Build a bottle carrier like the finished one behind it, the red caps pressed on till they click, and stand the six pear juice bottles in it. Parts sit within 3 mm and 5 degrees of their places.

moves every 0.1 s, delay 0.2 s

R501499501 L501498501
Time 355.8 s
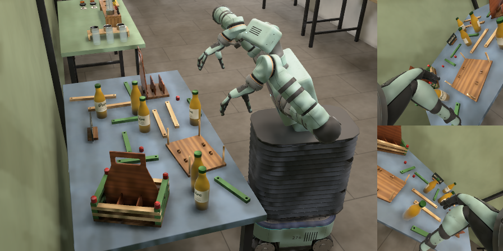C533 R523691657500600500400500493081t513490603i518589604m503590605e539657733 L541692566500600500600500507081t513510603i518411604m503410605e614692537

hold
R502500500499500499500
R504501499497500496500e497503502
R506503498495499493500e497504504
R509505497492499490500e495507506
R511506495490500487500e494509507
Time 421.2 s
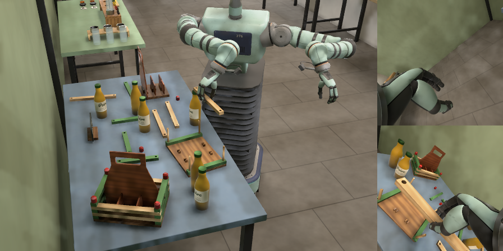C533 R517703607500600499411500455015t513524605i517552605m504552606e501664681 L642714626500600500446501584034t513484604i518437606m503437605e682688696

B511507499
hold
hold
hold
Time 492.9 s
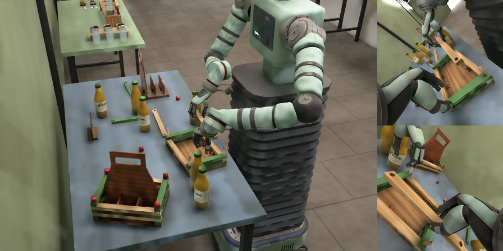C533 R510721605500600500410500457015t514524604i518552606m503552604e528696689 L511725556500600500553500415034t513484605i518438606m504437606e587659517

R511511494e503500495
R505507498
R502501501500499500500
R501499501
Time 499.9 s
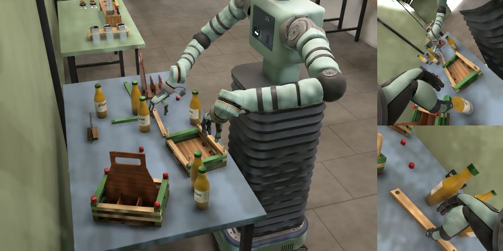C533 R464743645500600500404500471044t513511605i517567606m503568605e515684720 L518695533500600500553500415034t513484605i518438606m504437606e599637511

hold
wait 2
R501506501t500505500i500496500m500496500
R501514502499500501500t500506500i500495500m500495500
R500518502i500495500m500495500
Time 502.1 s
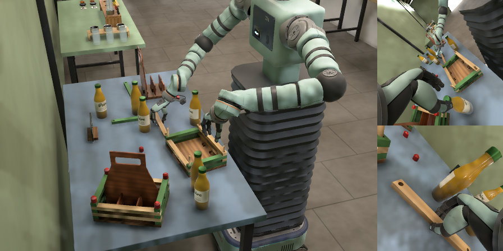C533 R464753645500600500404499471015t513523604i519550606m503551605e517687718 L518695533500600500553500415034t513484605i518438606m504437606e599637511

hold
R501499501
hold
hold
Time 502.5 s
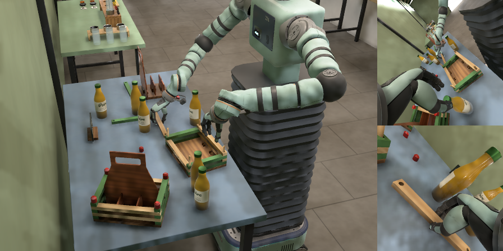C533 R464753645499600500404499471015t513524605i519551607m503552605e517687718 L518695533500600500553500415034t513484605i518438606m504437606e599637511

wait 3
R501489501
R501477501
R504465499500499500500e493490509
R509456497e492488509
R518454492500498500500e495493506
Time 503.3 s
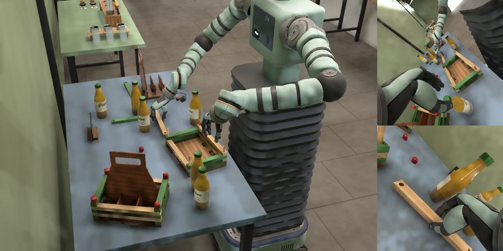C533 R464748645499600500404499471015t514524605i519551607m503552605e517686719 L518695533500600500553500415034t513484605i518438606m504437606e599637511

R529459487500497500500e499500500
R539471481e505508492
R546482477500498499500
R547490473500497499500
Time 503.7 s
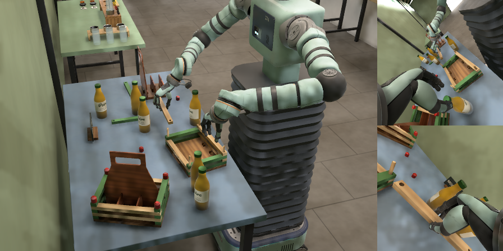C533 R472730642499600499405499468015t514524605i519551607m503552605e515683722 L518696533500600500553500415034t513484605i518438606m504437606e599637511

R545493469500497500500
R539494463500498500500e511516462
R532494457500498500500e507510455
R518493452500497500500e502503451
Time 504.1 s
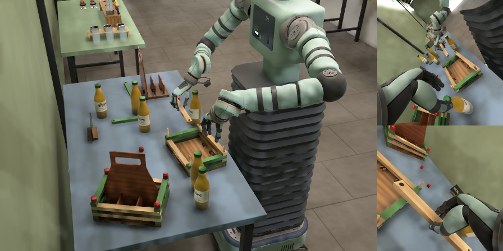C533 R491725630499600500407499464015t514524605i519551607m503552605e520691713 L518695533500600500553500415034t513484605i518438606m504437606e599637511

R505493448500497500500e497494449
R493494449500497500500e491486451
R484494451e488479454
R480495455499498500500
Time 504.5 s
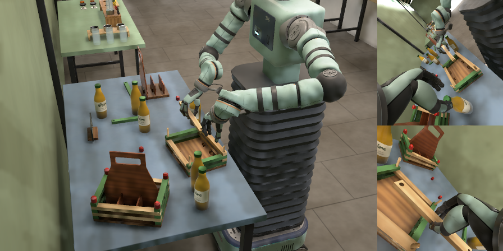C533 R500723608499600500408500461015t514524605i519551607m503552605e521692692 L518695533500600500553500415034t513484605i518438606m504437606e599637511

R480496460499498500500
R483499466498498500500e491475468
R486502472498498500500e488473474
R489507482e490476480
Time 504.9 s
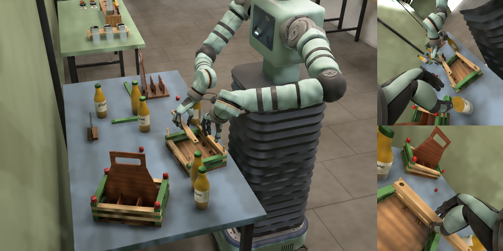C533 R492722588500600501409500458015t514524605i519551607m503552605e517683673 L518695533500600500553500415034t513484605i518438606m504437606e599637511

R493510490499499500500e494483487
R496506497e497491493
R498501501e499497498
Re499499499
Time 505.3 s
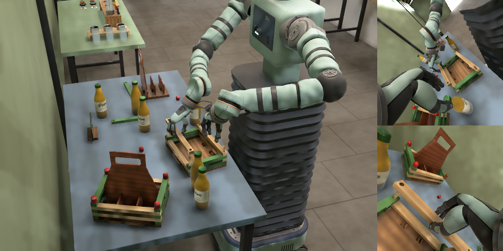C533 R488725578500600500410500456015t514524605i519551607m503552605e514673664 L518695533500600500553500415034t513484605i518438606m504437606e599637511

hold
hold
hold
hold
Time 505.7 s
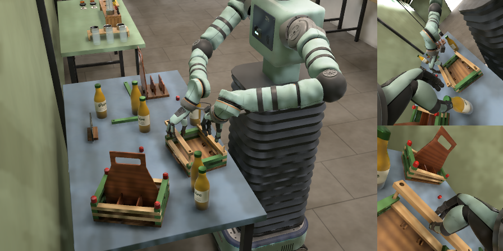C533 R487726578500600500410500456015t514524605i519551607m503552605e513672663 L518695533500600500553500415034t513484605i518438606m504437606e599637511

hold
R500501502497500501500
R500503503494500501500
R501503503
R501503502498500500500
R501505501
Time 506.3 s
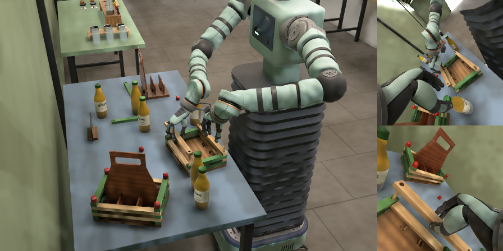C533 R487727578499600496410497456015t514524605i519551607m503552605e513674665 L518695533500600500553500415034t513484605i518438606m504437606e599637511

R501507501e499496497
hold
R500499501
hold
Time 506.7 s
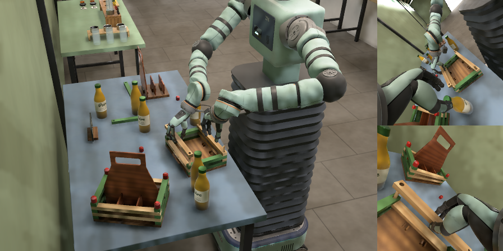C533 R487730578499600494410497456015t514524605i519551607m503552605e513674665 L518695533500600500553500415034t513484605i518438606m504437606e599637511

hold
hold
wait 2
R501511501e500496495
R501523502e500493491
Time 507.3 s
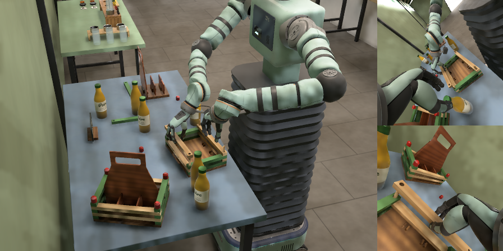C533 R487730578499600494410497456015t514524605i519551607m503552605e513673665 L518695533500600500553500415034t513484605i518438606m504437606e599637511

R500520502e501494491
R500511501e502497493
Re502499496
R500499502
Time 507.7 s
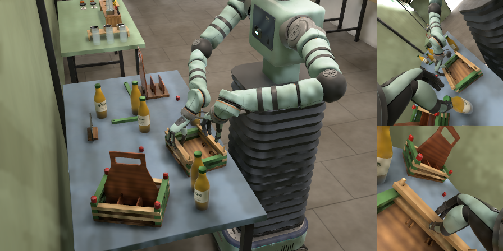C533 R487738578499600494410497456015t514524605i519551607m503552605e513671663 L518695533500600500553500415034t513484605i518438606m504437606e599637511

hold
hold
R501498501t502513496i499491497m500496498
Rt500505499i500497499m500499499e498495497
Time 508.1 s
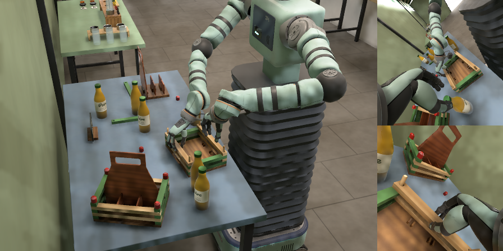C533 R487739578499600494410497456015t514524605i519551607m503552605e513671662 L518695533500600500553500415034t513484605i518438606m504437606e599637511

Rt500499500i500501500m500501500
Rt500499500i500501500m500501500
Rt500498500i500502500m500502500
Rt500498500i500502500m500503500
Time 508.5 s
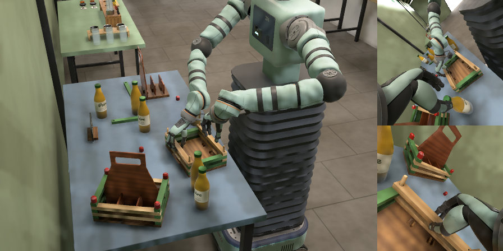C533 R487739578499600494410497456019t514522605i519553607m503553605e512670662 L518695533500600500553500415034t513484605i518438606m504437606e599637511

Rt500495500i500506499m500506500
Rt499492500i499511499m500509500
Rt499495500i499509499m500507500
Ri499505499
hold
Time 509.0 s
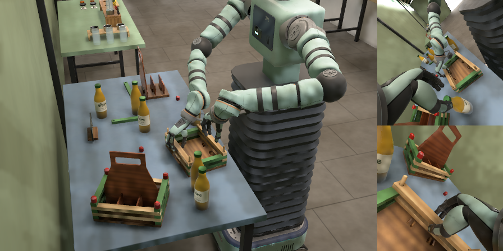C533 R487739578499600494410497456032t513516605i518561606m503560605e512670662 L518695533500600500553500415034t513484605i518438606m504437606e599637511

Rt500501500
R501498501e506508501
Ri500499500e513518503
Re517521503
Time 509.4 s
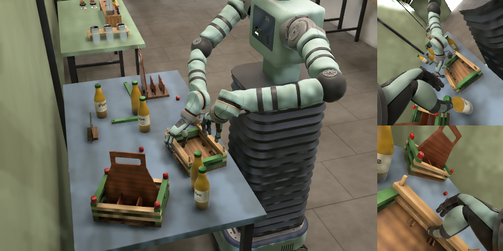C533 R487739578499600494410497456035t513516605i518563605m503563605e512670662 L518695533500600500553500415034t513484605i518438606m504437606e599637511

Re519520502
Re520519500
Re515513499
hold
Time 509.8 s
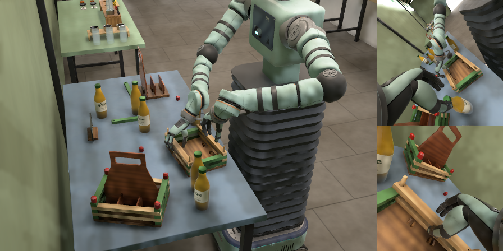C533 R487739578500600494410497456034t513516605i518562605m503563605e521680664 L518695533500600500553500415034t513484605i518438606m504437606e599637511

hold
hold
R500488502t500504499i500499500m500498500e495496501
R500478505t500503499m500499500e487493506
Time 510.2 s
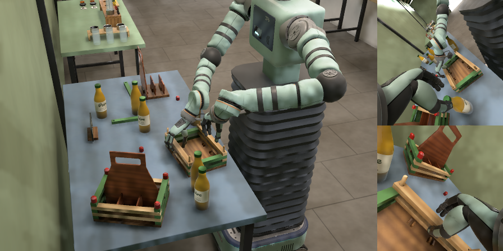C533 R487739578499600494410497456034t513516605i518562605m503563605e522682664 L518695533500600500553500415034t513484605i518438606m504437606e599637511

R498475518t500508499i500496500m500498500e479494519
R496477532501501500500t500501500i500497500m500497500e479500532
R494481543501502500500t500504500i500497500m500498500e484506540
R493487550t499498500i500499500e489509546
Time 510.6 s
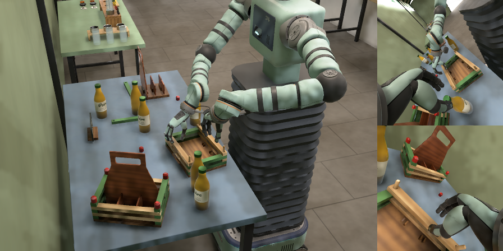C533 R486731583499600494410496456027t513521604i518560605m503561605e517680669 L518695532500600500553500415034t513484605i518438606m504437606e599637511

R493490554501501499500t500503500i500498500m500499500e497512548
R492492554501502499500t500498500i500500501
R492494554501502500500i500501500
R492495554501502500500i500501500
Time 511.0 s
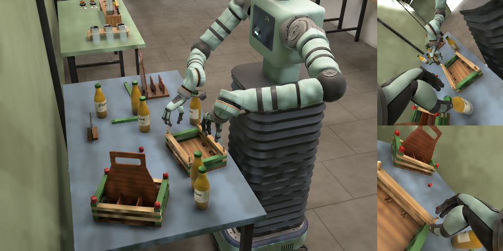C533 R483725604499600495409497458024t513522604i518558605m503559605e512684689 L518695533500600500553500415034t513484605i518438606m504437606e599637511

R492496554501502500500e501496548
R492496555501502500500e501492548
R492497555
R492498554501502499500
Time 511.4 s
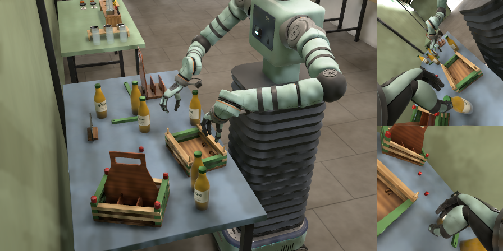C533 R479724627499600496408497461026t513520604i518559605m503559605e513685710 L518695533500600500553500415034t513484605i518438606m504437606e599637511

R492497554
R492498553501502500500
R492498553501502500500e510477542
R493498553e511473541
